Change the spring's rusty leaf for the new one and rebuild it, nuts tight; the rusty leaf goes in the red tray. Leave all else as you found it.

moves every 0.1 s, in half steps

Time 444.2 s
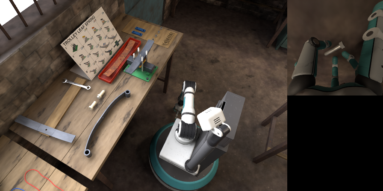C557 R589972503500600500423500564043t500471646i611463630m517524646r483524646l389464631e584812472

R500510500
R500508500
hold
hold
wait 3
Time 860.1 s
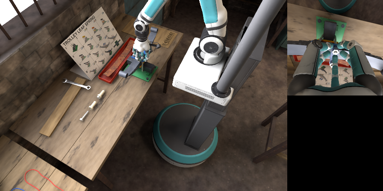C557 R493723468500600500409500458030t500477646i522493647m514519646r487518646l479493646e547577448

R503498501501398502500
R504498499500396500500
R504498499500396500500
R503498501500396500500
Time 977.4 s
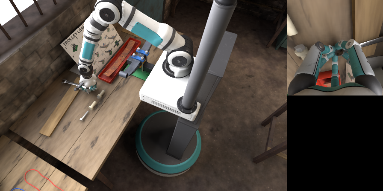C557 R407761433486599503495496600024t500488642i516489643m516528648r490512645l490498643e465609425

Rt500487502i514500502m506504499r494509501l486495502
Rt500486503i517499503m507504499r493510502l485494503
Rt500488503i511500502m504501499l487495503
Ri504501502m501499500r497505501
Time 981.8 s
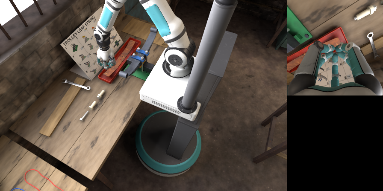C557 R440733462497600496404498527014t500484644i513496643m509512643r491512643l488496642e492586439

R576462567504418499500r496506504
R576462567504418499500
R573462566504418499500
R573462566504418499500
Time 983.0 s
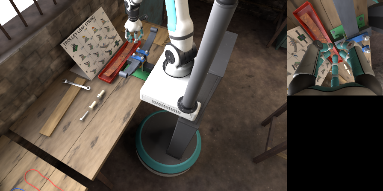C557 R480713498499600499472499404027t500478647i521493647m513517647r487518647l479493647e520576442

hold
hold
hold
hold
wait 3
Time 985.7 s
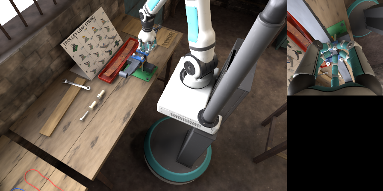C557 R500719481499600500472499404027t500478647i521493647m513517647r487518647l479493647e538577428

R502534499502502499500
R502522499
R502510499500500500500
R502502499
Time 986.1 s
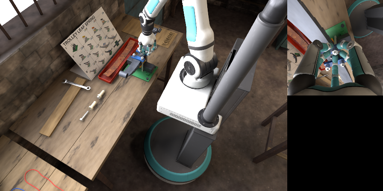C557 R500724481500600500471500404027t500478647i521493647m513517647r487518647l479493647e535579432

hold
hold
R502498499500502500500t500502500i498501500m499499500r501499500l502501500
Rt500505500i495502500m497496500r503496500l505502500
R502500499500502500500
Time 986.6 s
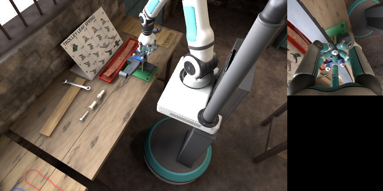C557 R500724481500600500471500404025t500480647i519494647m512517647r488517647l480494647e535579432

R502500499500504500500t500505500i495502500m497496500r503496500l506501500
Rt500502499i496501498m498497498r502497498l504501498
R502498499500502500500t500505498i492502496m496494496r504494496l508502496
R502498499500504500500t500507496i488504493m493490493r507489493l512504493
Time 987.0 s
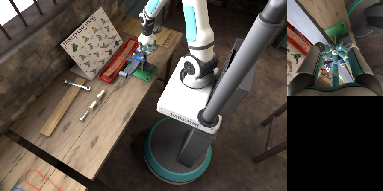C557 R500724481500600500469500405016t500485646i514495646m510513646r490514646l485495646e535579432

Rt500509495i487504492m491488492r509488492l514505492
Rm491489492
hold
Rt500507496l512504492
hold
Rm491491493
hold
R503494501
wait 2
R502494499500528500500
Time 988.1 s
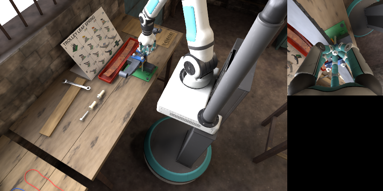C557 R500724481500600500467500405014t500487645i513496645m510512645r490513646l487496645e535579432

R502494499500554500500
R502494499501556502500
R502494499501546502500
R503494501500526500500
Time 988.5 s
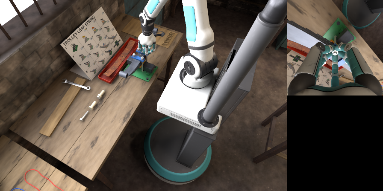C557 R500724481499600500434499425014t500487645i513495645m510512645r491513646l487496645e535579432

Ri488506493m489491493
hold
hold
hold
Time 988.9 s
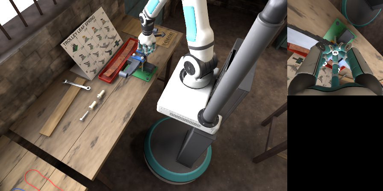C557 R500724481500600499432500427014t500487645i513495646m510512646r491513646l487496645e535579432

hold
hold
R502494499502544499500
R502494499502586499500i488506492m488491491r509489492l512502493
R502494499500592500500
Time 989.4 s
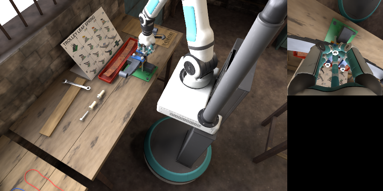C557 R500724481500600500412500452014t500487645i513495646m510512646r491513646l487496645e535579432

R503494501500578500500
R503494501500548500500
R501494502501518502500
Ri489509491r505488492l512500493
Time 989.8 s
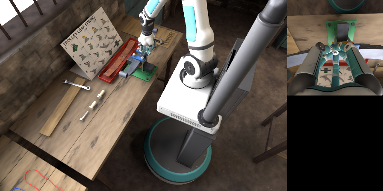C557 R500724481500600500401500488014t500486645i513494646m511512646r493514645l487497645e535579432

hold
R502494499500504500500i489511491m487491491r504488493l511499494
R502494499500538500500m491489492
R502494499500578500500
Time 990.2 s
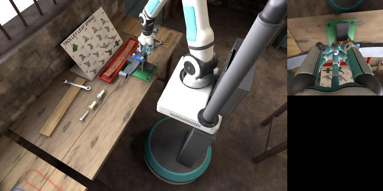C557 R500724481500600500400500501013t500486645i514494646m507514645r493512645l488496645e535579432

R502494499500590500500
R502494499500582500500i489512491m493488492r504490494l510500495
R502494499500552500500
R500494500500520500500
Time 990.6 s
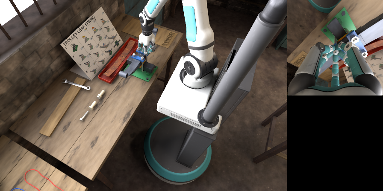C557 R501724481500600500415500553013t500486645i514493646m509513645r493512645l488496645e535579432

Ri488514491l510499495
hold
R500494500501502502500
R500494500501536502500
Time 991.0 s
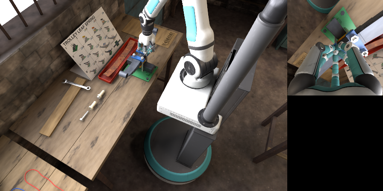C557 R500724481500600500417500555013t500486645i515493646m509513645r493512645l488496645e535579432

R500496500500576500500m493488492r503490495l510498495
R500496500500590500500
R500494500500584500500
R500494500500556500500
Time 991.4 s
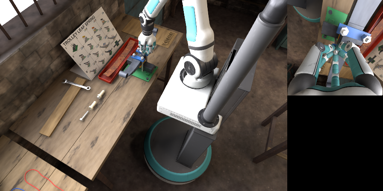C557 R500724481500600500462500592013t500485646i516498646m510511645r493512645l487497645e535579432

R502496499500522500500t501510495i486508491m492491494r501491496l511496495
R502496499t501510494i486505491l512495494
R502496499501502502500
Rt501510494i486504492m492493494l513495494
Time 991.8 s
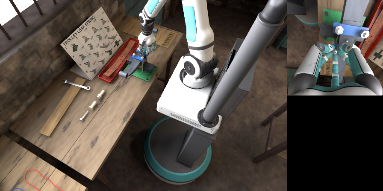C557 R500724481500600500471500596013t500484646i515499645m510510645r493511645l486497646e535579432

Rt501511494i485504491m491493494r502491495l515495493
Rt501518489i476506483m486485486r508483488l524498485
R504496499500502500500t501524483i469508475m482479478r513477480l531500477
R504496499500504500500t501524483m482479479r513477481l532500477
R504496499500504500500t501524483i469507475m482480480
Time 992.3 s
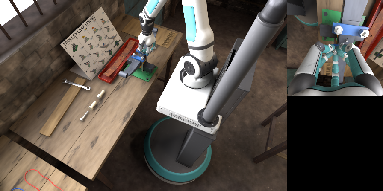C557 R500724481500600500472500596011t500485645i514498645m509509644r493511644l486497645e535579432

R504494499500504500500t501524483r512478482l531499477
Rt501524483
Rt501524483i469507475m482481481r511478483l532498477
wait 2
R504496499500526500500t501524483i468506474m481482481l532497477
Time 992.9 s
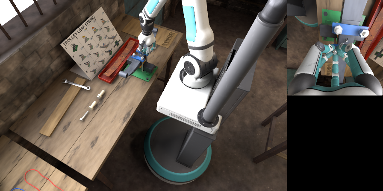C557 R500724481500600500473500596011t500485645i514498645m509509644r493510644l486497645e535579432

R504496499500558500500t501524483r510478483
R504494499500570500500t501524483m481483482
R504494499500564500500t501525482r509478484l533495477
R504494499500544500500t501525482i469509474m480485482l534493476
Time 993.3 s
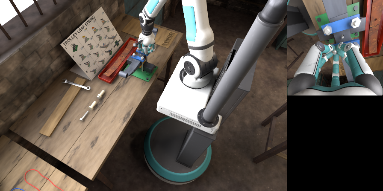C557 R500724481500600500517500599011t500485645i513494645m510507644r496512644l485498645e535579432

Rt501524483m478486482r506476484l534492476
Rt502524483r505474483l529508478
Rt502522484i472509476m480485482r506472481l523522478
R504498501500500500500t502522484i473510477r506471480
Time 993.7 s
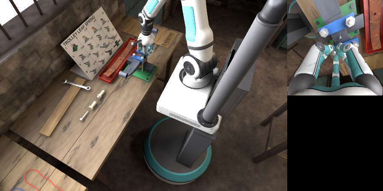C557 R499724481500600500524500597010t500486645i510494644m508507643r495513645l491487644e535579432

R504498501t500521486i474511478m482485483r509470478
Ri476510478r508470478
Ri476510479
Rr508469478
Rt500511494i487506491m491492493r507484491l514510491
R511496501t500499500i500501500m500499500r501500500l499500500
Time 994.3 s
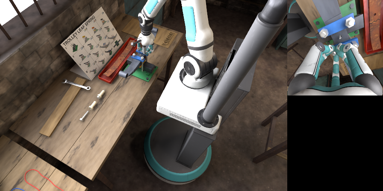C557 R499724481500600500524500597011t500486645i509495644m508508644r494514645l490487644e534579432

R513496500i501500500m500501500r500501500
R511496501501498502500t500499499m499501499r499500500l498501500
R508498499500496500500t500500499i498501498m498501499r498500500
R506498500500494500500t500500499i498501498m498501499r498500500l499501499
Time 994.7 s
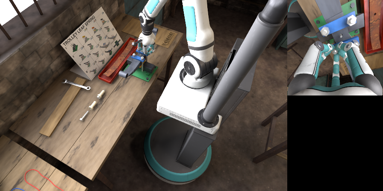C557 R500724481500600500523500597016t500483645i514493646m511510645r494515645l486487645e535579432

R504498501500494500500t500496500i501500498m500504499r496504500l496500500
Rt500493500i506500499m501508500r495504501l494502501
Rt500492501i508500500m502510501r494503501l493504501
Rt500496501i509500501m503507502l494505501
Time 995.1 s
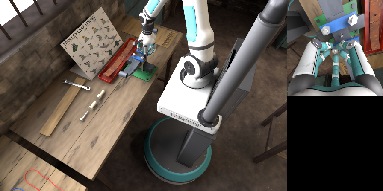C557 R501723481500600500521500598029t500476645i520493645m512518645r489519646l480490646e535579432

Rt500499501i505500502m502503502
Ri501500502l498502501
Ri499500501r499500501
R501502497i499500500r499500500
hold
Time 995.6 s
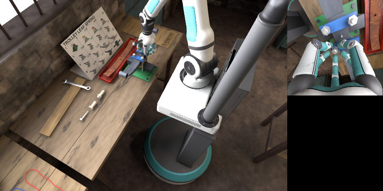C557 R500724481500600500521500598031t500476646i523493647m514519647r487519647l477492647e535579432

hold
hold
R502482499l501500500
R501464497500496500500t500503499i495501498m497495498r503496498l506502498
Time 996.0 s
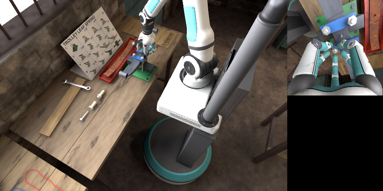C557 R500721481500600500520500598031t500476646i522493646m513519646r486519646l478493647e536579431

R501454496500478500500t500501500i499500500m500499500r500499500l502501500
R497456491500456500500i498501499m499498499r501499499l502501499
R495470487500428500500t500504498i494502497m496495497r504495497l506502497
R494488483500404500500t500499500i501500500m500501500r500501500l500500499
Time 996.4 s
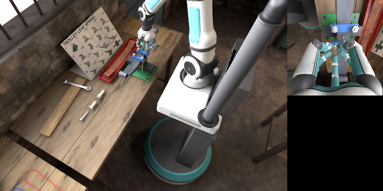C557 R499714479500600500478500597023t500479645i518494644m511515645r489515644l483494645e539575424

R492496482500396500500t500503499i496501498m498496498r502497499l505502498
R492498482500394500500t500505498i492502497m496493497r504494497l508503497
R492498482500394500500t500509496i488504494m493490494r507490494l511504494
R492498482500394500500r506492495
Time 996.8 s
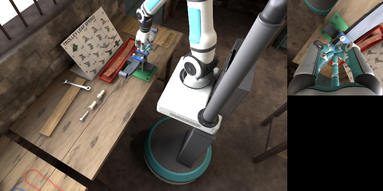C557 R497714475500600500414500551009t500485643i510496641m507509641r493510641l490497641e540575422

R494498481500394500500t500494504i509497505m505508505r495507505l490497505
R494500481500394500500i511497506
R492500482500394500500t500493504m506508505
R492502482500394500500t500498501
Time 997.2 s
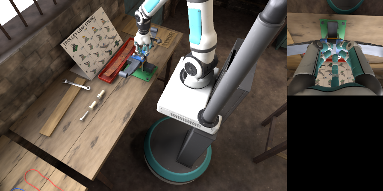C557 R495714471500600500404500473026t500478647i520493646m512517647r488517647l480494647e539574421

R494506483500400500500l498499500
R495508485500412500500
R496512489500438500500
R498514494500464500500
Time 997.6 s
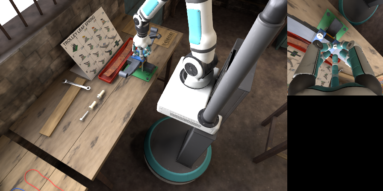C557 R493716468500600500434500425027t500478647i520493647m513518647r488517647l479493646e538575421

R501510497500482500500
hold
hold
hold
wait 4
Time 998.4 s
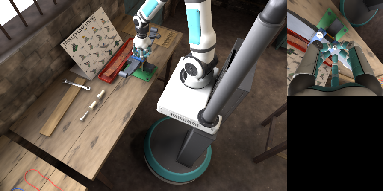C557 R493717468500600500438500422027t500478647i520493647m513518647r488517647l479493646e537575421

R503512501
R503524501
R503528501
R503526501
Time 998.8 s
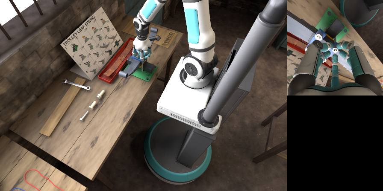C557 R493722468500600500438500422027t500478647i520493647m513518647r488517647l479493646e534577424

R502516499
hold
R502498499
hold
Rt500503500i498501500m499498500r501498500l501500500
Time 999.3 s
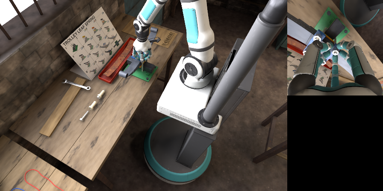C557 R493724468500600500438500422027t500478647i520493647m513518647r488517647l479493646e533577426

R502498499500502500500t500506500i495502500m497496500r503495500l504501500
hold
R502498499500504500500t500505500i495502500m497495500r503496500l504502500
Rl505502500
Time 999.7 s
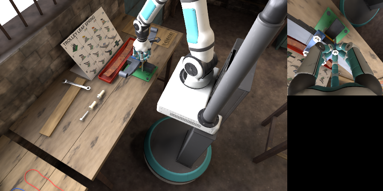C557 R493724468500600500436500423018t500484647i516495647m510514647r490514647l482494647e533577426

R503500501500502500500t500503498i496501498m497497498r503496497l503501498
R503500501500504500500t500506496i492502495m495493495r506492494l507502496
Rm495493494
R503498501501510502500t500506497i492503495m495493495r506491494l507502496
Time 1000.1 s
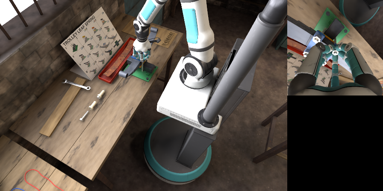C557 R493724468500600500434500425014t500486646i514495646m509512646r491513646l485495645e533578426

R503496501501542502500t500508495i489504493m492490493r508488492l510503494
R503496501500576500500t500509495i488504492m491490492r508487491l511503493
R503496501500592500500
R503496501500596500500m491490492r508486491
